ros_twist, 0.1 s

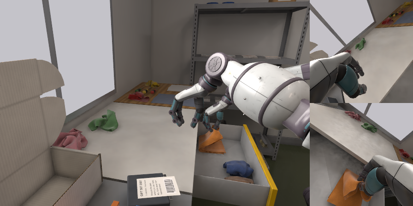R 675 -188 781, -7 0 -100, 100 3 -7, 0, tips 17 51 151, 31 69 154, 6 73 155. L 807 182 966, -1 0 -100, -95 30 0, 29, tips 21 -33 153, 30 -83 154, 6 -83 154. Base. Camera 770 897 1273, 22 -93 -31, -97 -23 1

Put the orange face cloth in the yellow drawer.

right_twist: {linear: {x: -0.072, y: 0.005, z: -0.084}, angular: {x: -0.01, y: 0.01, z: 0.14}}
right_gripper: {position: 0.000}
right_thumb: {thumb_x: 0.000, thumb_y: 0.000, thumb_z: 0.000}
right_index: {index_x: 0.000, index_y: 0.000, index_z: 0.000}
right_middle: {middle_x: 0.000, middle_y: 0.000, middle_z: 0.000}
left_twist: {linear: {x: 0.000, y: 0.000, z: 0.000}, angular: {x: 0.00, y: 0.00, z: 0.00}}
left_gripper: {position: 0.029}
left_thumb: {thumb_x: 0.000, thumb_y: 0.000, thumb_z: 0.000}
left_index: {index_x: 0.000, index_y: 0.000, index_z: 0.000}
left_middle: {middle_x: 0.000, middle_y: 0.000, middle_z: 0.000}
cmd_vel: {linear: {x: 0.000, y: 0.000}, angular: {z: 0.00}}
